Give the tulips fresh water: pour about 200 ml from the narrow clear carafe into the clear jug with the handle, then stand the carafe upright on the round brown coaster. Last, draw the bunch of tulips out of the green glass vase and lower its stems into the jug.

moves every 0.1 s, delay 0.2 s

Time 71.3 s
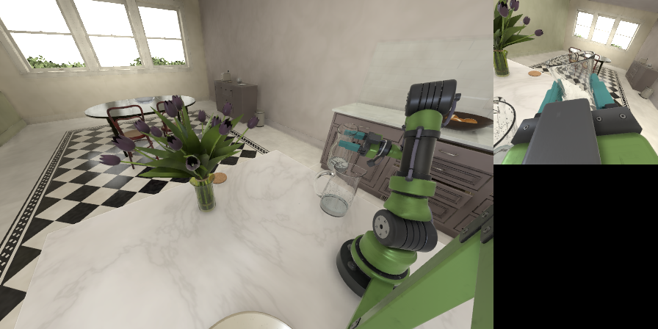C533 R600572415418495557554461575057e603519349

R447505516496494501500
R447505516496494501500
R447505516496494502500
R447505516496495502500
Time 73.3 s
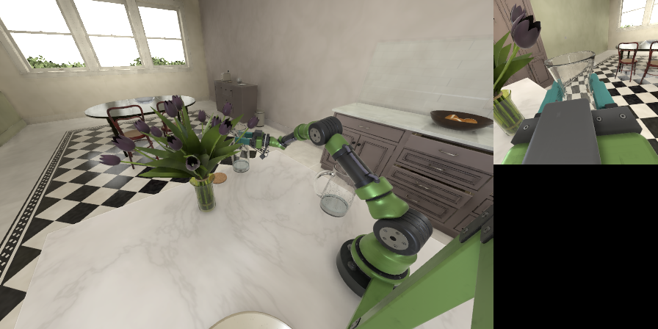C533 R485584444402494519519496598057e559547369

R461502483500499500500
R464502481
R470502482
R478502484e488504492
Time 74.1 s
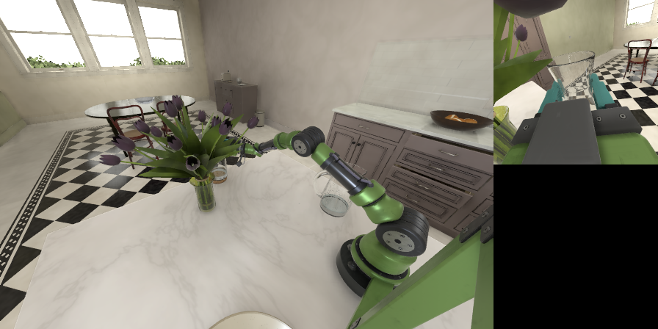C534 R456591432402494518518498598057e545555363

Re500502501
hold
hold
hold
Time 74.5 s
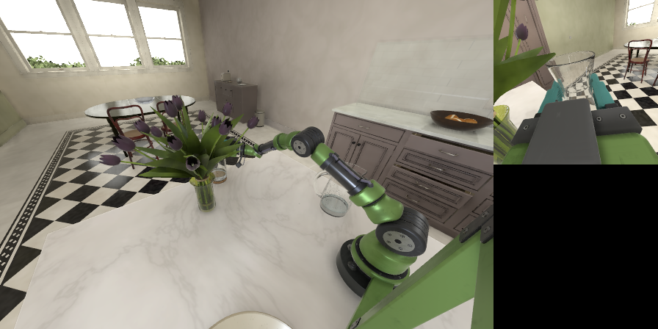C533 R457588431402493517517498599057e546552363

hold
hold
hold
hold
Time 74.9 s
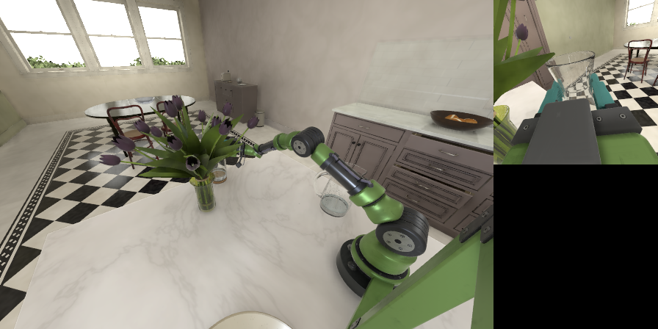C533 R457588431402493517517498599057e546552363

hold
hold
hold
hold
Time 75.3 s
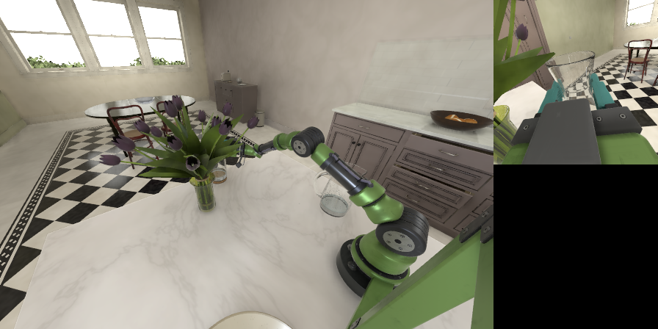C533 R457588431402493517517498599057e546552363

hold
hold
hold
hold
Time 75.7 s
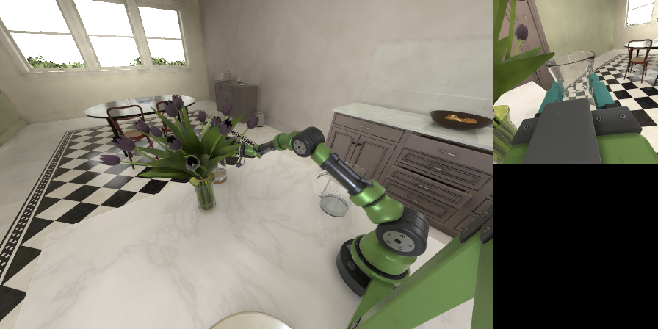C533 R457588431402493517517498599057e546552363

hold
hold
hold
hold
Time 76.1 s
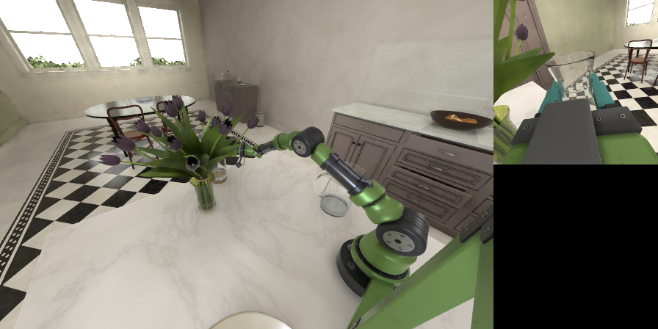C533 R457588431402493517517498599057e546552363

hold
hold
hold
hold
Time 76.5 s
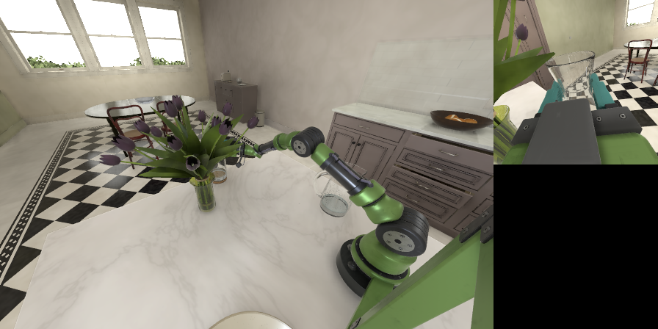C533 R457588431402493517517498599057e546552363

hold
hold
hold
hold
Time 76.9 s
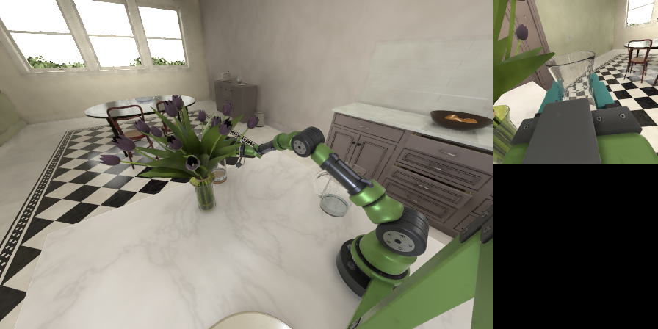C533 R457588431402493517517498599057e546552363

hold
hold
hold
hold
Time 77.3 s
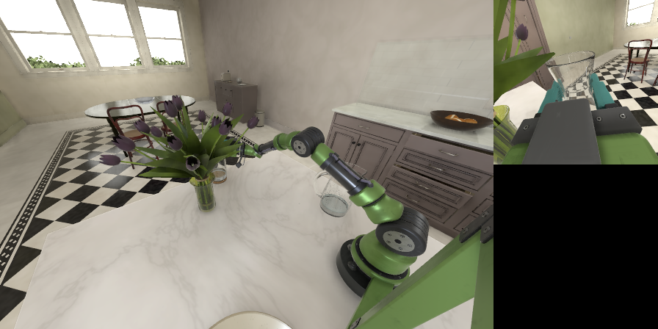C533 R457588431402493517517498599057e546552363

hold
hold
hold
hold
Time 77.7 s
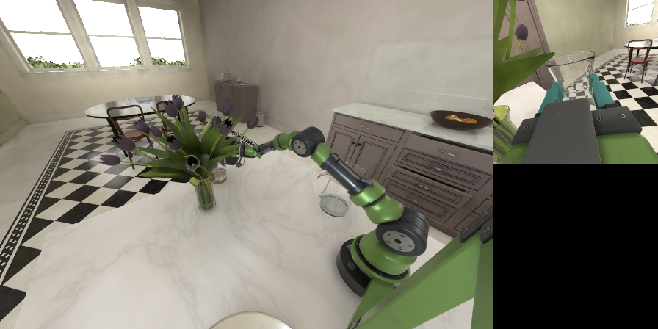C533 R457588431402493517517498599057e546552363

hold
hold
hold
hold
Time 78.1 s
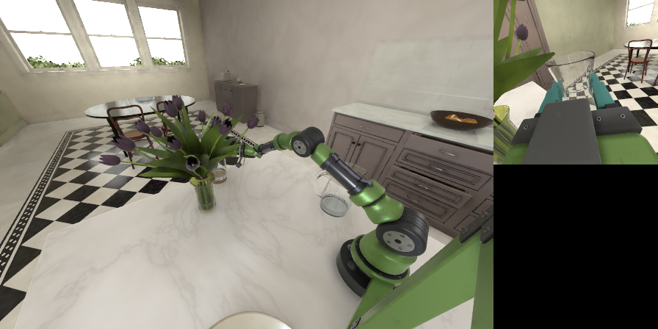C533 R457588431402493517517498599057e546552363

hold
hold
hold
hold
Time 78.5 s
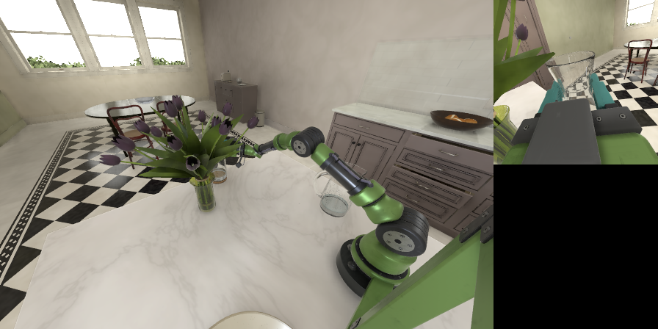C533 R457588431402493517517498599057e546552363

hold
hold
hold
hold
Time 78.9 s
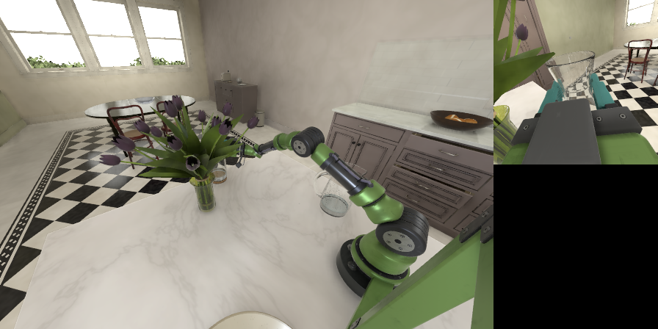C533 R457588431402493517517498599057e546552363

hold
hold
hold
hold
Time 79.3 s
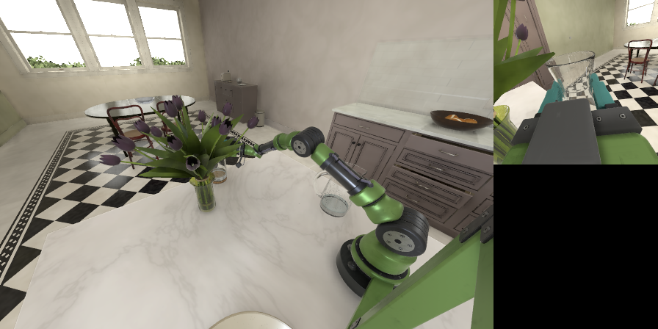C533 R457588431402493517517498599057e546552363

hold
hold
hold
hold
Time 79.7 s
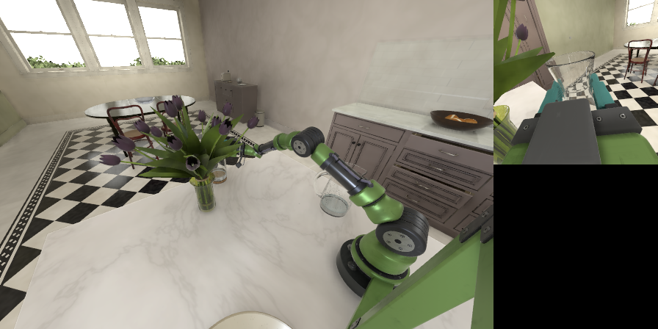C533 R457588431402493517517498599057e546552363

hold
hold
hold
hold
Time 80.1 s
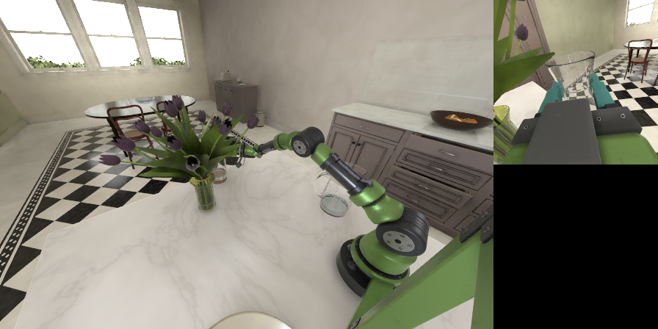C533 R457588431402493517517498599057e546552363

hold
hold
hold
hold
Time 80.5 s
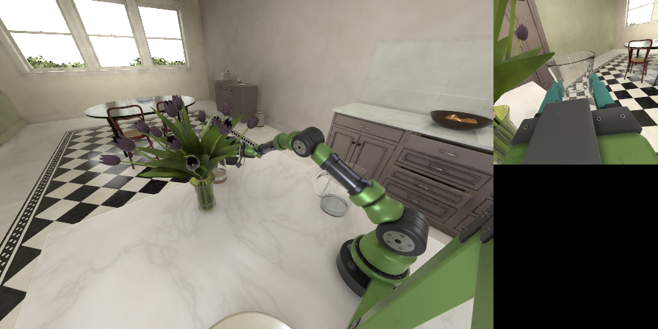C533 R457588431402493517517498599057e546552363

hold
hold
hold
hold
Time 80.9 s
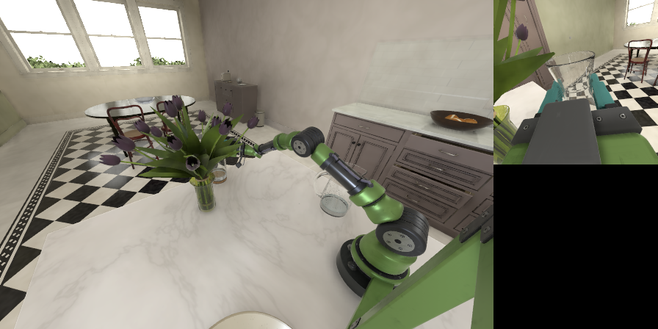C533 R457588431402493517517498599057e546552363

hold
hold
hold
hold
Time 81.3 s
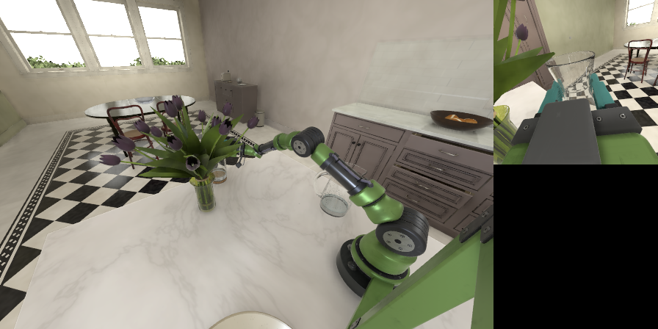C533 R457588431402493517517498599057e546552363

hold
hold
hold
hold
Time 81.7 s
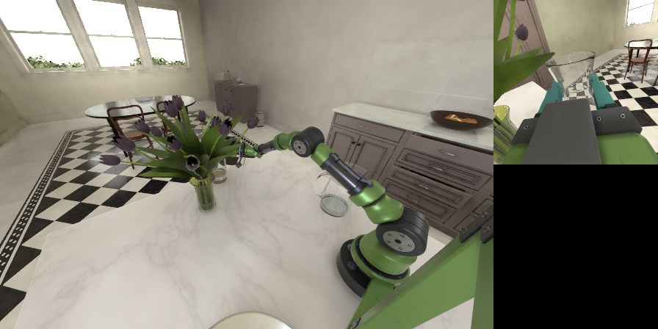C533 R457588431402493517517498599057e546552363

hold
hold
R500499500502500499500
hold
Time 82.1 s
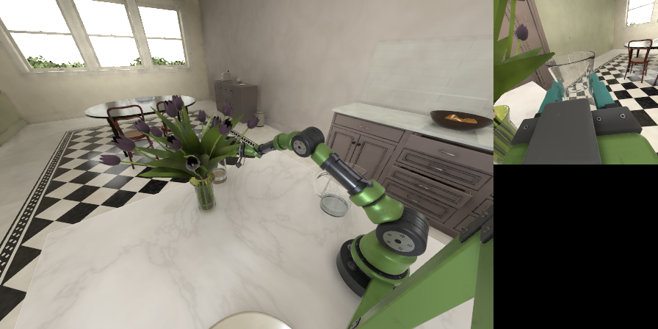C533 R457588431402493517517498599057e546552363

hold
hold
R500499500502500499500
hold
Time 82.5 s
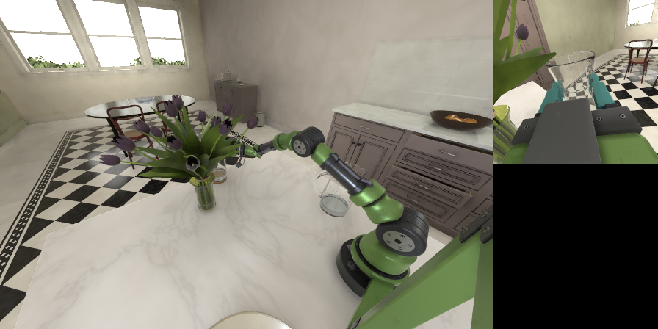C533 R457588431402493516517498599057e546552363

hold
hold
R500499500501500499537
R500500500499500500500
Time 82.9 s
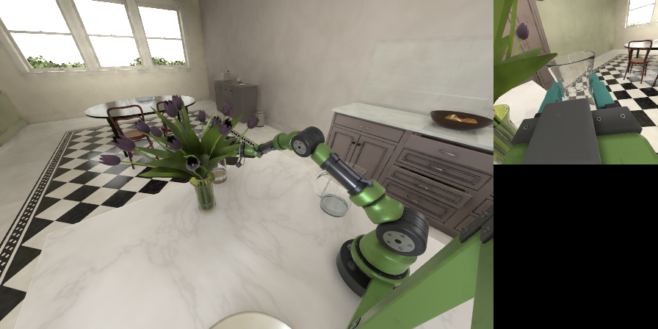C533 R457588430402494516517497599057e546552362

hold
hold
hold
hold
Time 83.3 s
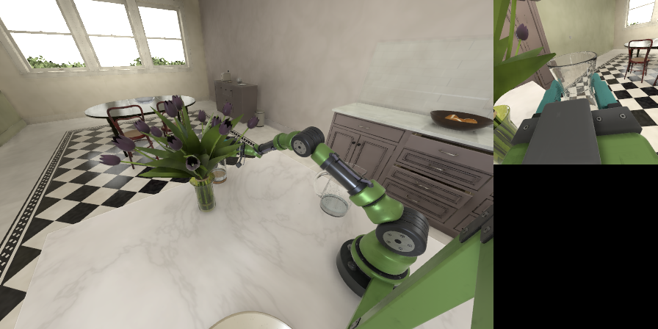C533 R457588431402493516517498599069e546552363

hold
R506502499499500501500
R515503498498500501500
R525503497
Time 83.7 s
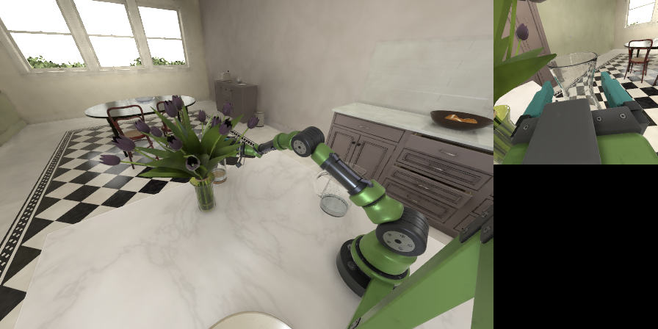C533 R457588430402494516517498599094e546552362

R533503495
R533502495
R526502495
R515501497
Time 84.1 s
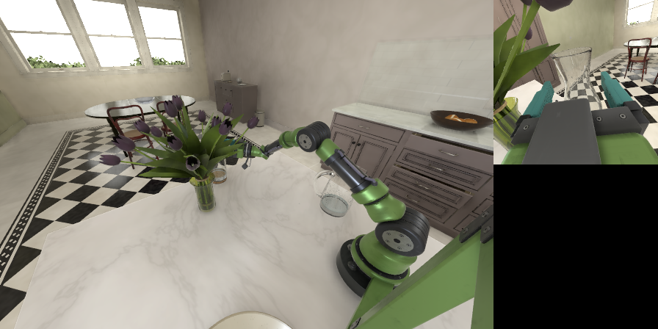C533 R467589429402493517517500599094e550547363

R506500499
hold
hold
hold
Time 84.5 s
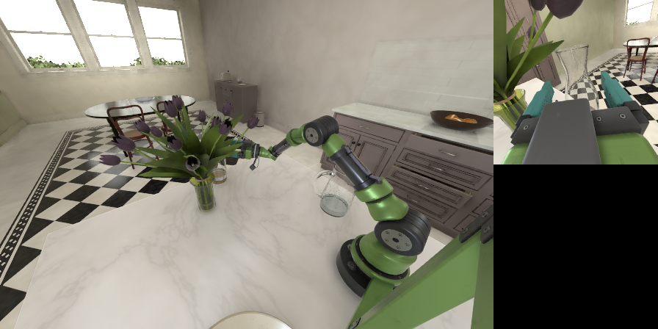C533 R474590428402493517517500599094e554544363

hold
R509502498500501500500
R519504494500503500500
R529505485500505501500
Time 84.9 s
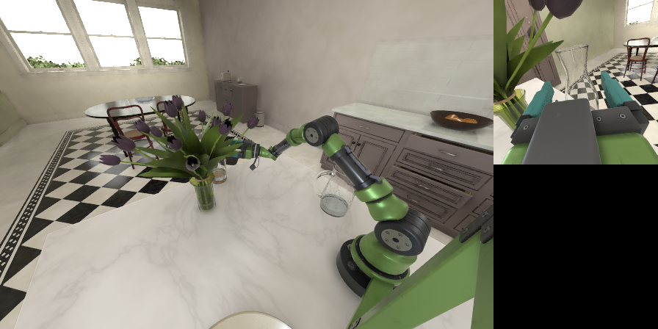C533 R474590428402493516517500599094e554544363

R533506475500507501500e510478487
R527506463500509501500
R517505453500509501500
R505504448501509501500
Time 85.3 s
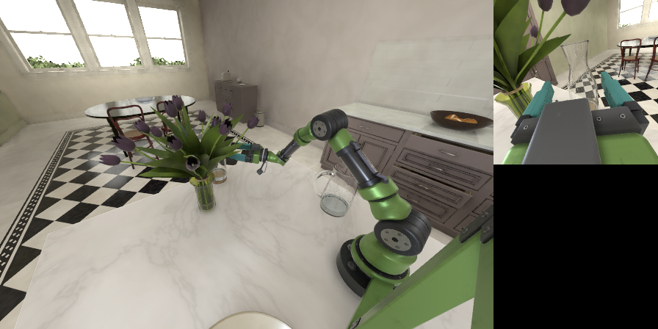C533 R486592422403492524524500597094e558537360

R496503447501508500500
R489502446500508500500
R486502447500508501500
R483502448500507501500e486495476
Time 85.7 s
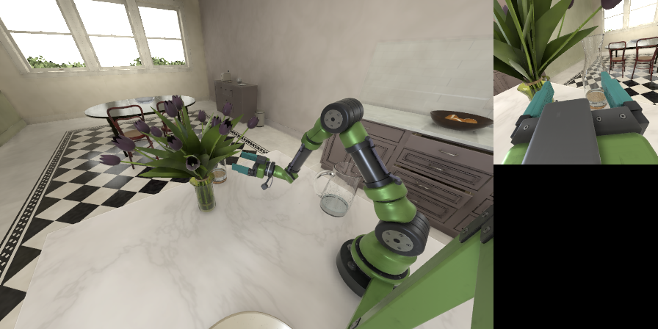C533 R489594400407491537537500593094e559528350

R481501451500508501500
R476500456501509501500
R474501465501508500500
R476501481500506500500
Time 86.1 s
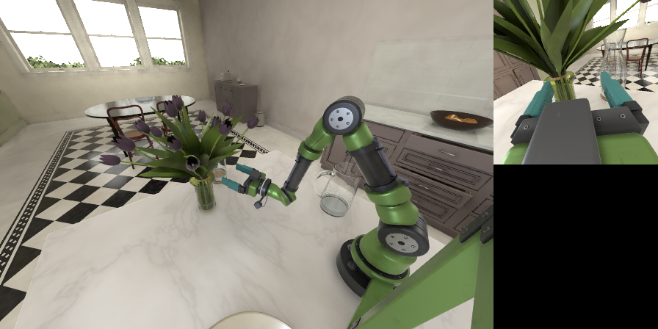C533 R482594378413490547548500588094e553526340

R481500496499505501500
R489500502
hold
hold
